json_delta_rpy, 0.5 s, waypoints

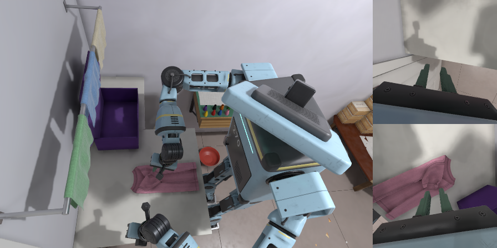R 412 -25 143, 25 -5 -97, 95 -19 25, 22. L 525 241 144, 42 -7 -91, -89 18 -42, 28. Base. Camera 464 376 1139, -18 -54 -82, -98 13 13

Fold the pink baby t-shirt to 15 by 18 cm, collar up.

{"right": {"position": {"x": -15.8, "y": -10.5, "z": -4.5}, "rotation": {"roll": 2.2, "pitch": 0.3, "yaw": 2.3}, "grip": 0.24}, "left": {"position": {"x": -21.1, "y": -10.1, "z": -3.5}, "rotation": {"roll": -1.8, "pitch": 1.8, "yaw": 1.0}, "grip": 0.28}, "base": {"forward": -0.2, "left": 0.4, "turn_left": 0.0}}
